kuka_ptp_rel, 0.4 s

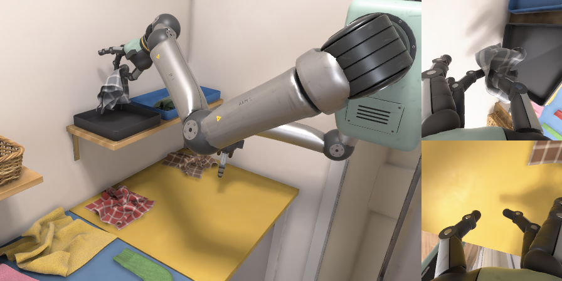R joints 9 -1 -12 91 26 -95 50, 532 -174 919, 9 5 -99, 43 -90 0, 40, tips 0 -30 145, 23 103 129, 0 28 146, -23 102 129. L joints 49 4 -24 85 -29 -83 53, 782 76 1268, 74 0 -67, -67 -1 -74, 1, tips 0 1 144, 23 -77 145, 0 -18 146, -23 -80 145. Torso joints 942. Base. Camera -24 854 1549, 47 -79 -41, -84 -54 8

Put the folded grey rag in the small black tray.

L: PTP_REL {A1 1.20, A2 1.04, A3 -2.84, A4 -3.84, A5 2.01, A6 3.67, A7 0.54}
L: GRIP(0.0)
